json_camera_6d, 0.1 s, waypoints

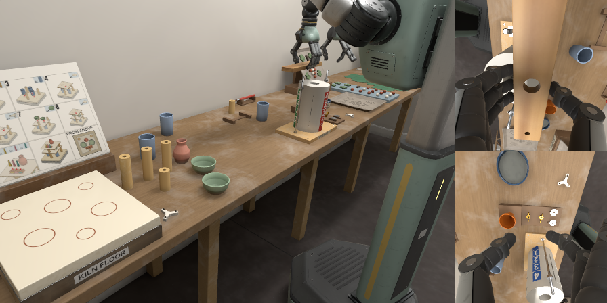R 511 -456 1569, -5 90 44, 83 28 -48, 42, tips 0 -31 145, 23 98 133, 0 29 147, -23 100 132. L 316 -363 1334, -3 91 41, -75 -30 59, 44, tips 0 32 145, 23 -30 147, 0 -30 147, -23 -30 146. Base. Camera 536, 5 -90 -44
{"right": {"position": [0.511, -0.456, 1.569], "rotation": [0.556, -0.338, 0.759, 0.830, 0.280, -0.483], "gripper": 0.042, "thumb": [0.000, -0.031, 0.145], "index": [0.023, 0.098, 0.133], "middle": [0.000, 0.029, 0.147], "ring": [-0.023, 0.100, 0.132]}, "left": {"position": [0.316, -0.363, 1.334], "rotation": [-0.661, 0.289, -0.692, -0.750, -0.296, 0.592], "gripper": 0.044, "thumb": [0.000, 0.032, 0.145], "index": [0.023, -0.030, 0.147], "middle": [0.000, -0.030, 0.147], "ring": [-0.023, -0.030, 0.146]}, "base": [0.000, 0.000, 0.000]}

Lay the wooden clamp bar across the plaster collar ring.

{"right": {"position": [0.511, -0.455, 1.570], "rotation": [0.556, -0.338, 0.759, 0.830, 0.280, -0.483], "gripper": 0.042, "thumb": [0.000, -0.031, 0.145], "index": [0.023, 0.102, 0.129], "middle": [0.000, 0.029, 0.147], "ring": [-0.023, 0.104, 0.128]}, "left": {"position": [0.336, -0.362, 1.335], "rotation": [-0.658, 0.293, -0.694, -0.752, -0.302, 0.586], "gripper": 0.030, "thumb": [0.000, 0.008, 0.137], "index": [0.023, -0.017, 0.144], "middle": [0.000, -0.017, 0.144], "ring": [-0.023, -0.015, 0.143]}, "base": [0.000, 0.000, -0.001]}
